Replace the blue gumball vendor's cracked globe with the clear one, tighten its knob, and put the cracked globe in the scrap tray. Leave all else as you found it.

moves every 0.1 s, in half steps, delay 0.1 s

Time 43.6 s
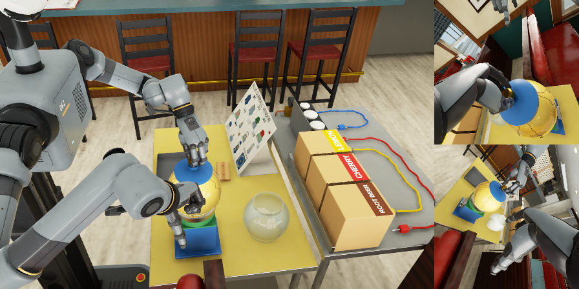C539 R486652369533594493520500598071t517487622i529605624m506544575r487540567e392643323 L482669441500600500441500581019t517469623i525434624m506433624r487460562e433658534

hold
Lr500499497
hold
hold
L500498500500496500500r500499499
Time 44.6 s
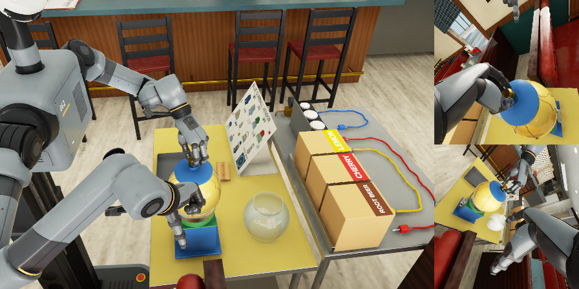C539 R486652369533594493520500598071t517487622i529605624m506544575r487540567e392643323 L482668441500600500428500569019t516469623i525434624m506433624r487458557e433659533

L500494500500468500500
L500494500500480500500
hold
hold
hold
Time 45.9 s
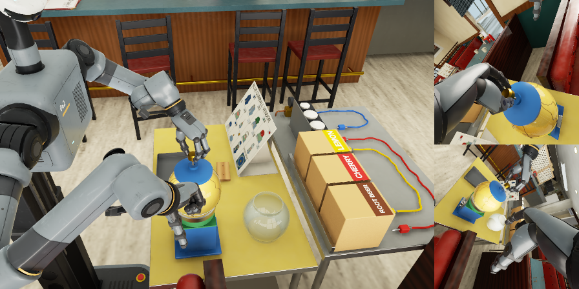C539 R486652369533594493520500598064t517490623i528597625m506544575r487540567e392643323 L482662441501600500415501552019t516469623i525434624m506433624r487458557e436659529

Rt500510497i500490488 L536504577500508500500
Rt500510492i499489487 L540532584500508500500
Rt500512485i500497493 L538554582500508500500
Rt500511487i500497496 L533566571500510500500
Rt500504499i500498498m500499499r500500499 L529578560500510500500t506469487m500517493r500499500
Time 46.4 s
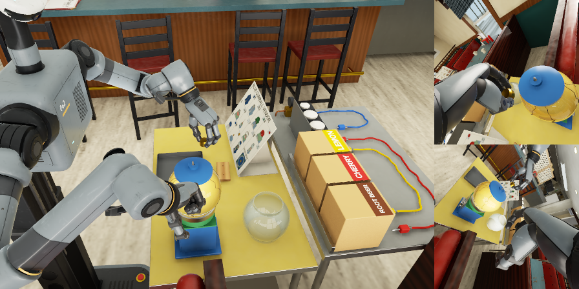C539 R486652369533594493520500598035t517510616i527578611m506544575r487540567e392643323 L491665460500600500419501558019t516469623i525434624m506433624r487458557e427659541

R500500502t500508503i499488495m500499497r500500497 L526584552500508500500
R499502524501498504500t500500499i500501500m500499500r500500499 L524588547500508500500
R497504552501496506500t501508494i500495498m500500499r500500499 L523592543500508498500
R497506582501496510500t500495497i501504501m500500502r500500502 L519596537500508498500
R497506600502496512500t500495500i500501500 L516598532500508500500
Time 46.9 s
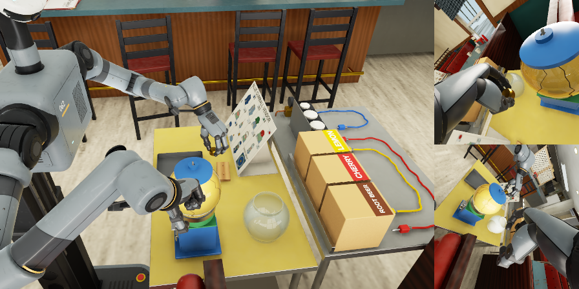C539 R486653374531595494519500598023t518519610i526573609m506543574r487540565e395642322 L498688474500600500424500565019t518469623i525434624m506433624r486457557e415662548

R496504606504494513500t499497499i500504501 L516600530500508500500
R496504608504492513500 L517598528500506500500
R496504608504492515500 L515598528500506500500
R498504609504492515500 L515598528500506498500
R498506609504492515500 L514598530500508498500t503469486m500516493
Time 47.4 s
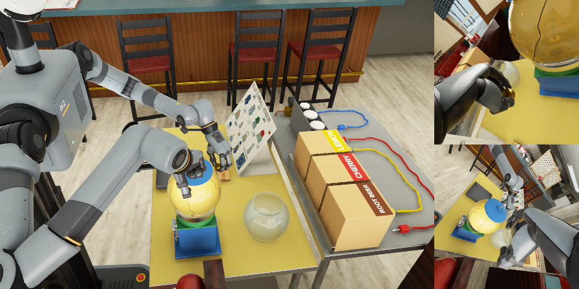C539 R485654402519598497513501599027t517517608i527576609m506543575r487540567e413636324 L502715482500600500429500570019t518469623i525434624m506433624r486457557e410665547

R498510609502492514500 L516596532500508500500
R496514610502492514500 L520594535500506500500
R494518606504490515500 L520594535500506498500
R492518590504492513500 L515596526
R493516568503494510500 L508592515500502500500
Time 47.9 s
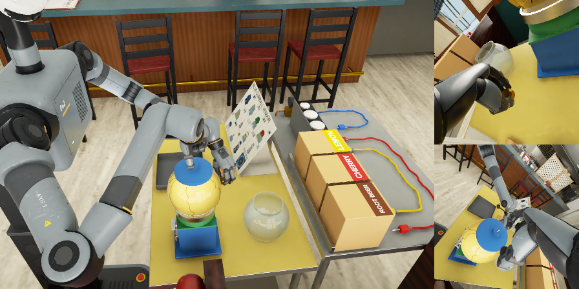C539 R484657431505600499505501600026t517517608i527576609m506543575r487540567e436640338 L506742491500600500434500575019t518469623i525434624m506433624r486457557e413667542

R493508535 L501576504
R497502510 L500556500
L500540498
L500530498
L500516500
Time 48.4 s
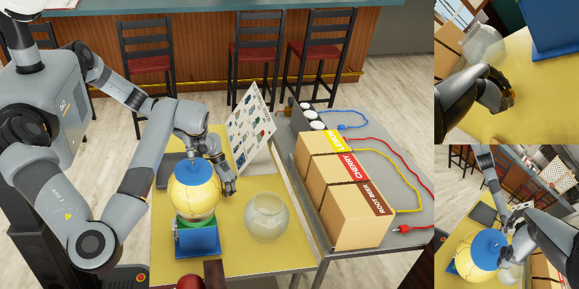C539 R483660441500600500502500600026t517517608i527576609m506543575r487540567e441642344 L507760493500600500435500576019t518469623i525434624m506433624r486457557e418670533

hold
hold
hold
L498500500
L498504500
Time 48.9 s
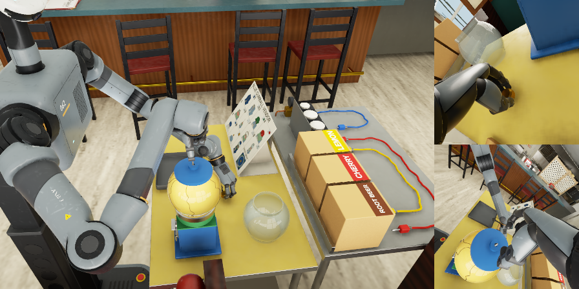C539 R483660441500600500502500600026t517517608i527576609m506543575r487540567e441642344 L507763493500600500435500576019t518469623i525434624m506433624r486457557e419671532

R500500500 L500508500
L502508500t503469487
L500508500
L500508500
L500510498
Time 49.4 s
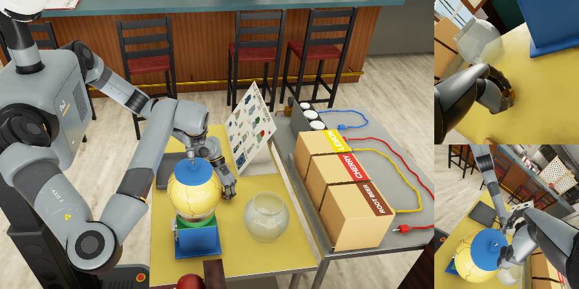C539 R483660440500600500502500600026t517517608i527576609m506543575r487540567e441642344 L507765493500600500435500576019t517469623i525434624m506433624r486457557e420671531

L500510498
L500508500
L500500502
hold
L500500502
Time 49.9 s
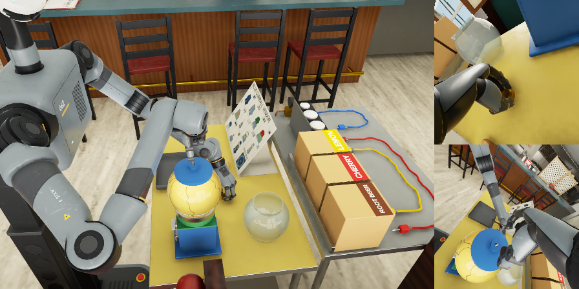C539 R483660440501600500502500600026t517517608i527576609m506543575r487540567e441642344 L507766492500600500435500576019t517470623i525434624m506433624r486457557e420671530

hold
hold
hold
R502520502 Lt502480493i499510497m500510496
R505544505 Lt500497499i500502499m500502499
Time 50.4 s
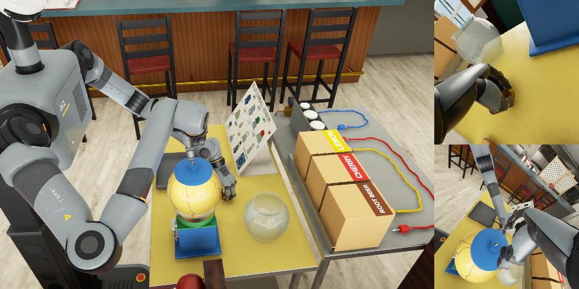C539 R483660440500600500502500600026t517517608i527576609m506543575r487540567e441642344 L507766493500600500435500576019t517470623i525434624m506433624r486457557e420671530

R503556504 Lt500501500i500499500m500499500
R504558502 Lt500501500i500499500m500499500
R502548502 Lt500501500i500498500m500498500
R500534500 Lt500501500i500497500m500498500
R500516500 Lt500509500i501492500m500492500r500501503
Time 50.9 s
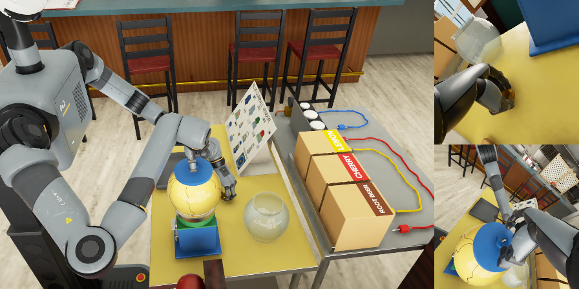C539 R484673441500600500502500600026t517517608i527576609m506543575r487540567e438647345 L507766493500600500435500576024t517473623i525432624m506431624r486457557e420671530

Lt500513500i501491500m500491500r500501505
Lt500509500i501494500m500494500r500501505
Lm500499500r500501505
Lr500501505
Li500500501r500501504
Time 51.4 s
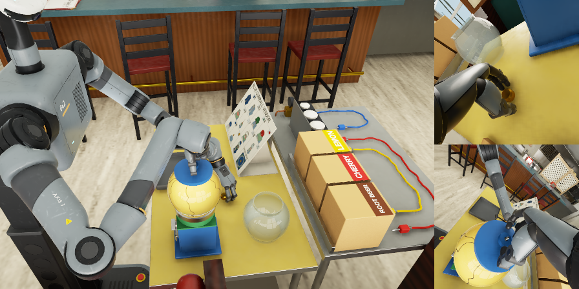C539 R484675441500600500502500600026t517517608i527576609m506543575r487540567e438648345 L507766493500600500435500576044t517484623i526423624m506422624r487459563e420671530

hold
hold
R500502500
R500504498
R500506498
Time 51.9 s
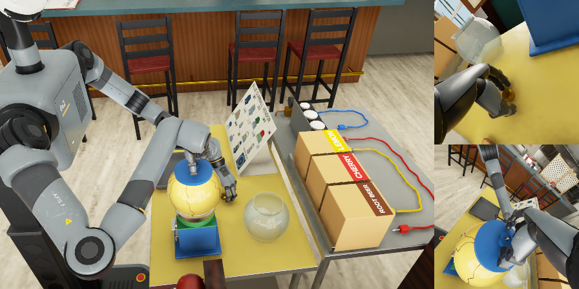C539 R484675441500600500502500600026t517517608i527576609m506543575r487540567e438648345 L507766493500600500435500576044t516484623i526423625m506423624r487460566e420671530

R500508500
R500508500
R500508500
R500508500
R500498500
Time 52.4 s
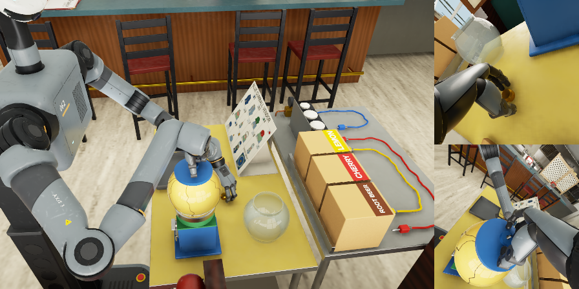C539 R484677441501600500502500600026t517517607i527576609m506543575r487540567e437648345 L507766493500600500435500576044t516484623i526423625m506423624r487460566e420671530

R500498500
hold
hold
hold
hold
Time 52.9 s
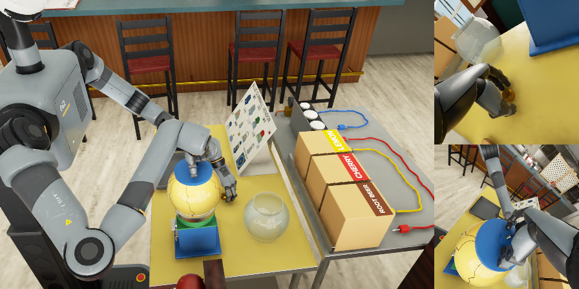C539 R484677441500600500502500600027t517517608i527576609m506543575r487540567e437648345 L507766493500600500435500576044t516484623i526423625m506423624r487460566e420671530

Rt501504500i500496500 L500482500
Rt500510500i499491500 L500460500
Rt500512500i499488500 L498438500
Ri499488500 L498424500
Rt501499499i500498499m500500499r500500499 L498418500
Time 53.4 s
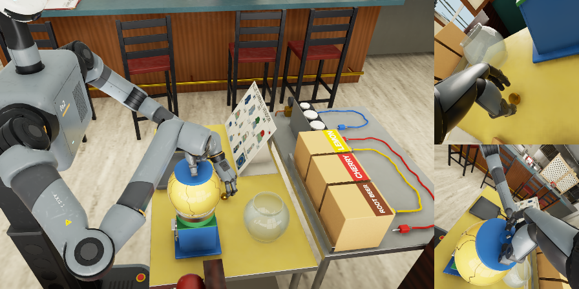C539 R484677441500600500502500600015t517524608i526567609m506543575r487540567e437648344 L507756492500600500435500576044t516484623i526423625m506423624r487460566e418670535

Rt502507496i500492494m500500497r500500497 L500420500
Rt503516493i499485490 L500436500
Rt502514496i499488494m500500497r500500497 L500452500
Rt501508497i499491496m500500497r500500497 L500472500
Rt501508497m500500497r500500497
